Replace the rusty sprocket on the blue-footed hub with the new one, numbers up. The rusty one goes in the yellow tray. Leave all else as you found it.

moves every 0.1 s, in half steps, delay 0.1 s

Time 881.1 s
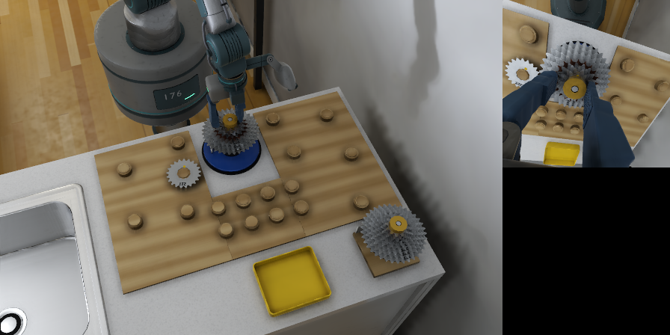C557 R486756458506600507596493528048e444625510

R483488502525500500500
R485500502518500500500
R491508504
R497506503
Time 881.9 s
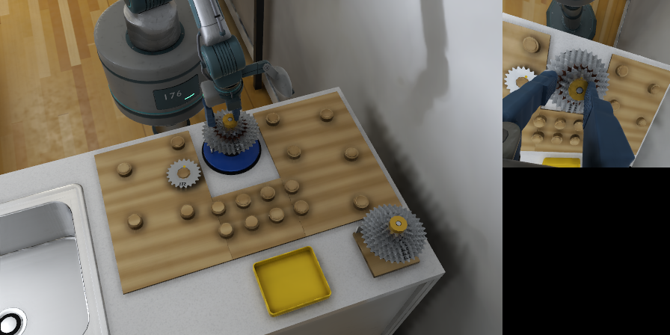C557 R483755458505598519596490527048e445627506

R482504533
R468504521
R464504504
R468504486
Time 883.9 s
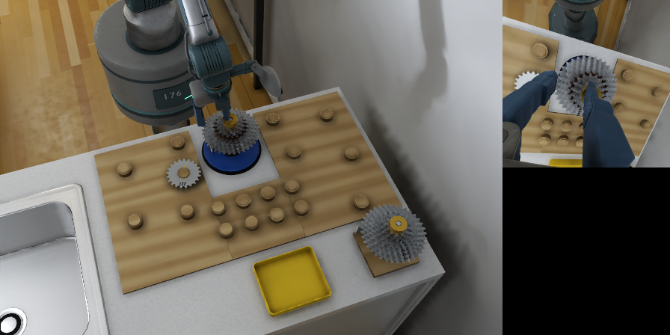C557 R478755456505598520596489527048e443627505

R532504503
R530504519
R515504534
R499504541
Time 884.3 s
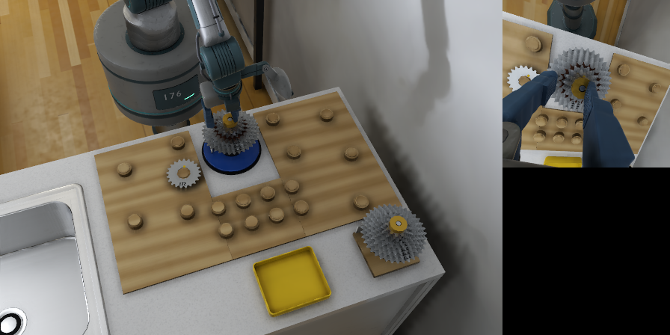C557 R483755458505598519596490527048e445627506

R482504535
R468504521
R464504504
R468504486
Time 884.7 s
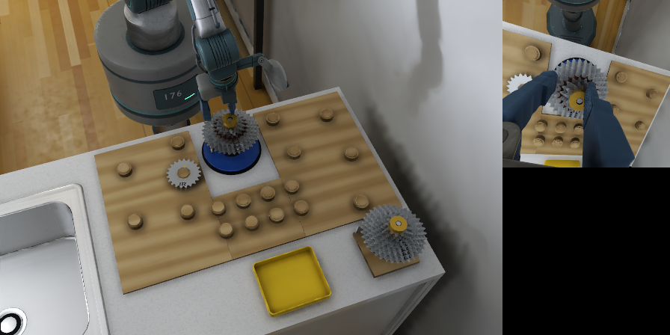C557 R479755462506598519596489527048e442625509

R482504473
R497504469
R515504473
R528504484
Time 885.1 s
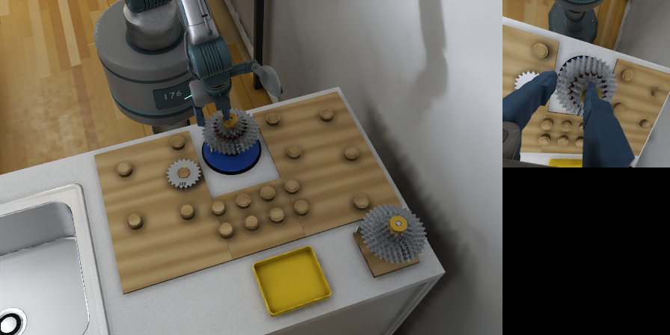C557 R478754456505598520596489527048e443627505

R533504501
R530504519
R516504535
R499504541
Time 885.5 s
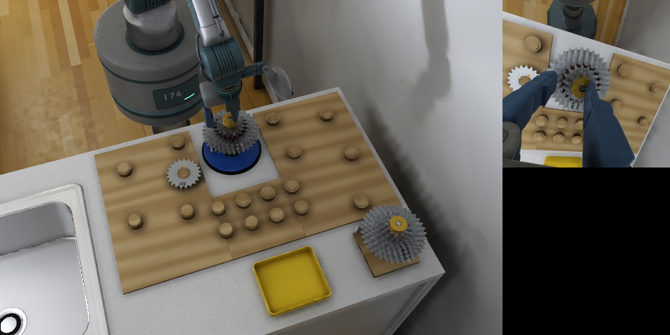C557 R483754458505598519596490527048e445627506

R480504534
R468504523
R464504504
R468504486
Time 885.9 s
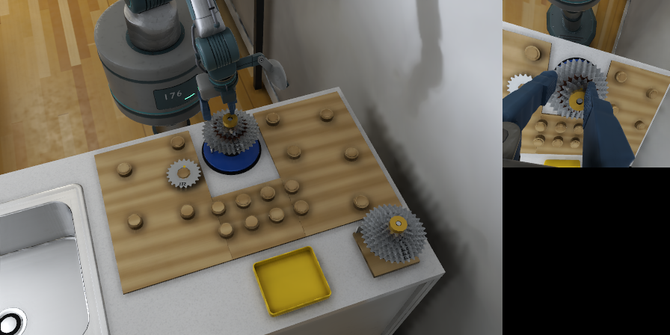C557 R479754462506598519596489527048e442625509

R482504473
R497504469
R515504473
R528504484
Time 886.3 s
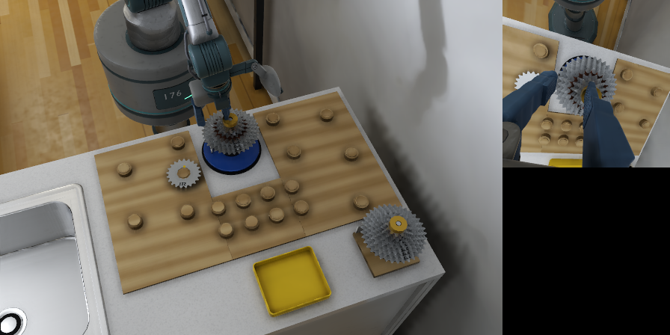C557 R478754456505598520596489527048e443627505

R530504503
R526504519
R516504520
hold
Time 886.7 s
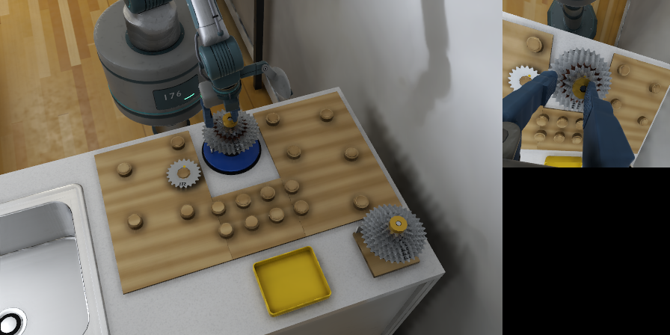C557 R483754457505598519596490526048e445627506

hold
hold
R499502520
R496502534
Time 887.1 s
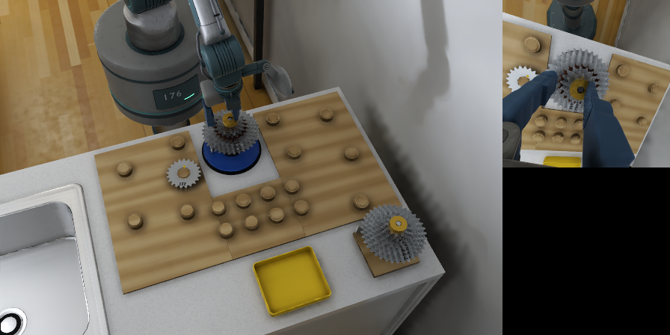C557 R483754458505598519596490527048e444627507

R484504535
R470504522
R467504502
R468504486
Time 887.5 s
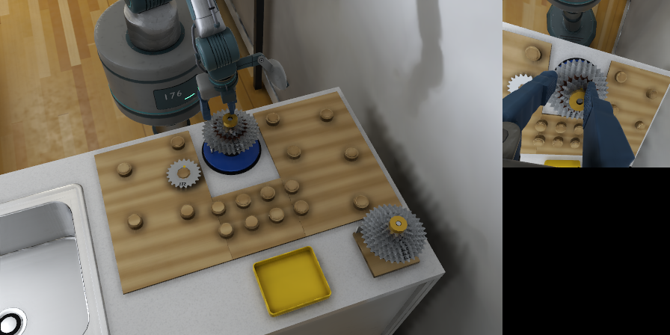C557 R479754462506598519596489527048e442625509

R482504473
R497504469
R517504473
R528504484
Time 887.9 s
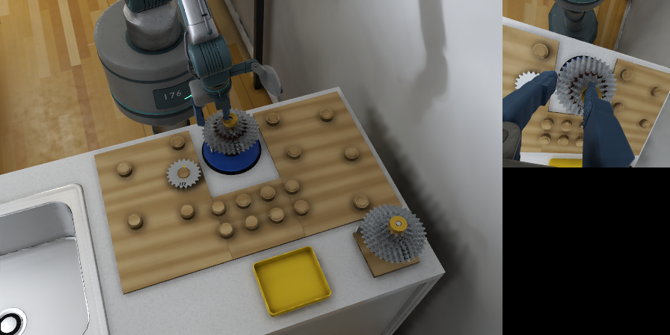C557 R478754456505598520596489527048e443627505

R533504501
R530504519
R517504533
R501504539
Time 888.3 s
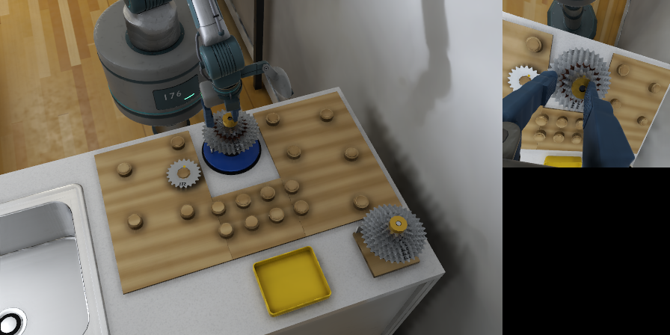C557 R483754458505598519596490526048e445627506

R482504535
R471502520500500500505
R485498503492500500500
R508494492482500500500
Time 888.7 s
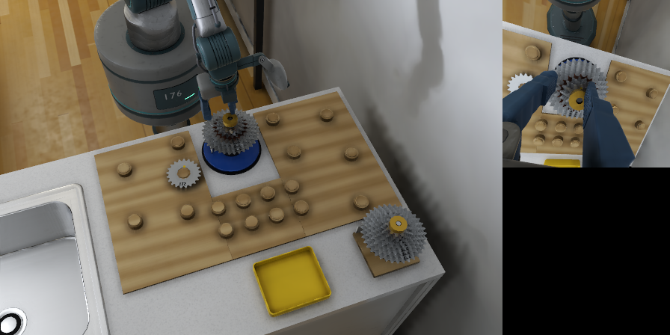C557 R480754462505598516596490527053e442625510

R527492484478500499500
R533492481478500499500
R527500484486500499500
R514508493
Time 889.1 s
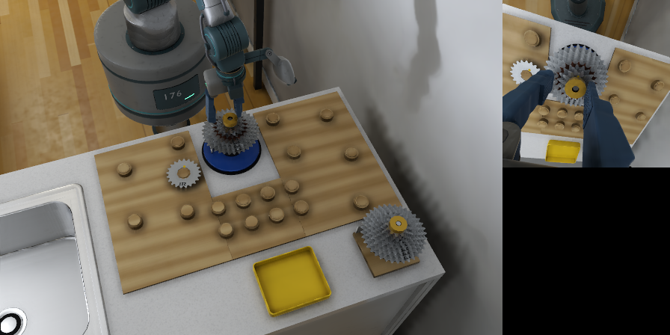C557 R486754458506600502596494528053e443624513

R503516497498500499500
R496518501
R491514502
R492506500
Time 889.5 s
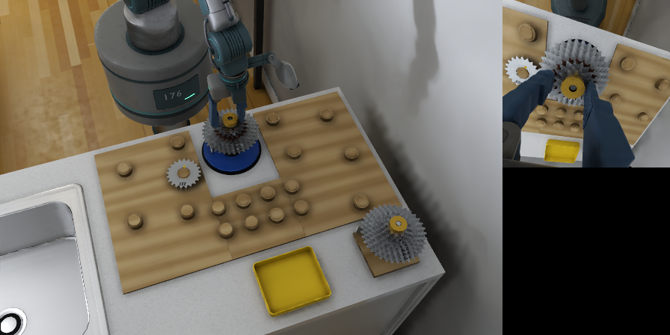C557 R486758457506600502596494528053e445625511

R494500500
hold
hold
R496498501500500500470
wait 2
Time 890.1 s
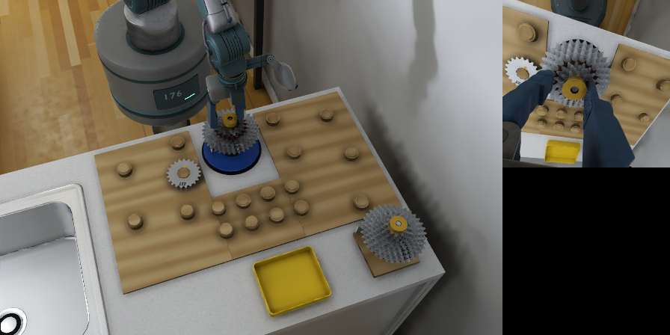C557 R486758457506600502596494528052e445625511

hold
hold
hold
R495498505500476500500
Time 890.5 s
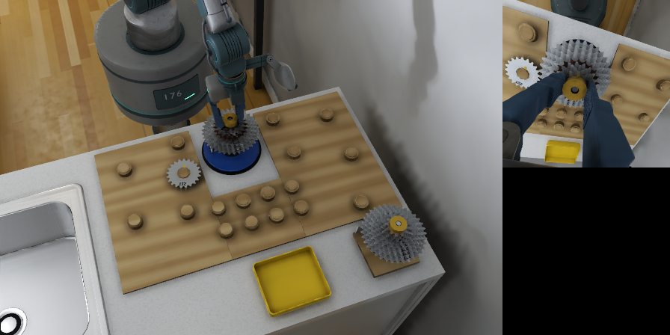C557 R486758457506600502596494528036e444625511

R491498510500434500500
R489498513500404500500
R485498515501394503500
R483498512500394503500
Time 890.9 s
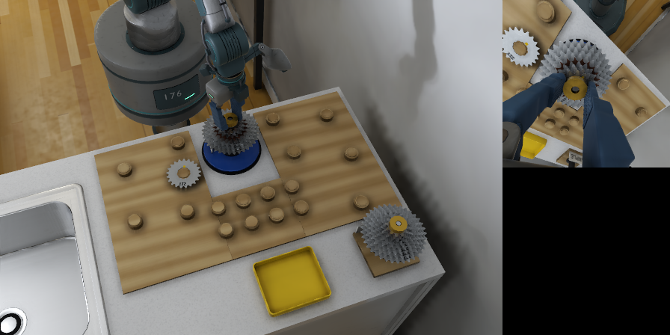C557 R484758459504600504560494580035e444625511

R482498509501396502500
R480498506501396502500
R482498503501396502500
R482498499500396502500
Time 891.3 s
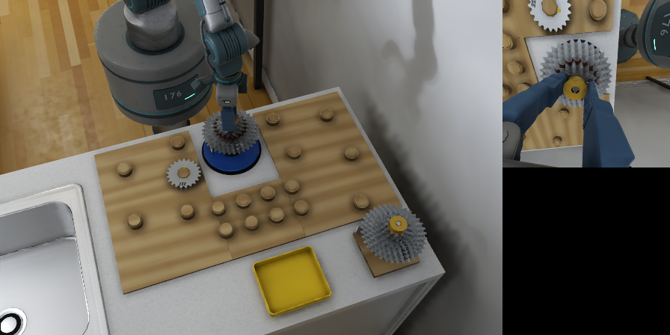C557 R480758460500600506485494599035e444625512

R482498498500394502500
R483496494499394502500
R486494492501396503500
R490494493500420503500
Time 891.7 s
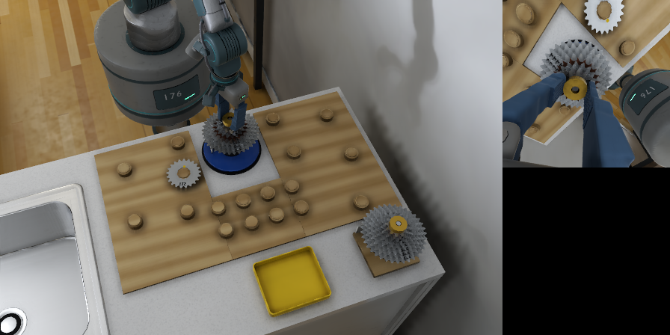C557 R477757458495600504418494558035e444625511

R494496499500462500500
R497496502500490500500
hold
hold
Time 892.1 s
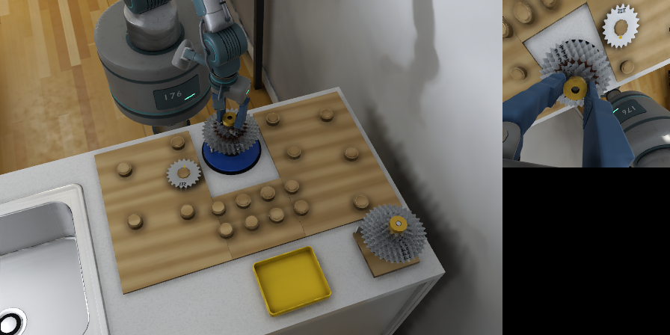C557 R477757457494600503410494542035e444625511

R500486504
R505474504500504500500
R526474502500512500500
R554482499499520498500
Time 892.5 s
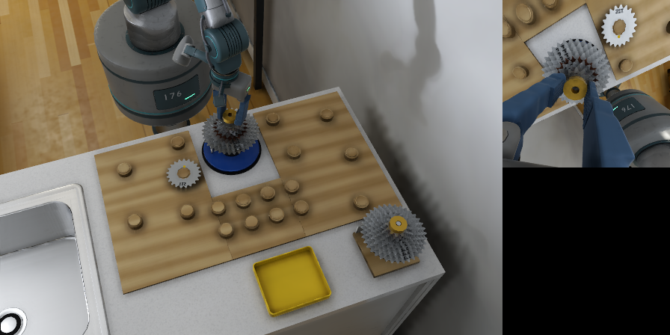C557 R479753458494600503411494546035e443624513

R582496495500530500500
R598508495500536500500
R604518497499536498500
R602524497499536496500
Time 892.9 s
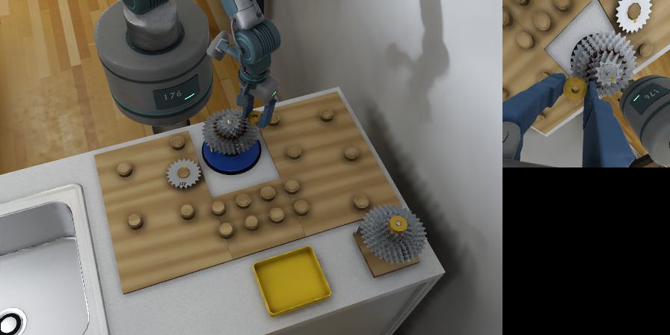C557 R499755457494600504425493566035e454629508

R595540498499534496500
R583558497500530497500
R564580497500524497500
R546590498500518497500
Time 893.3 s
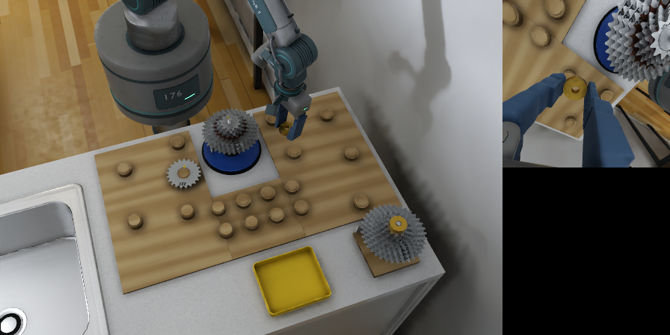C557 R517768456495600505442493581035e469639500

R523584501
R506568501499504497500
R497542501
R496520500499500497500
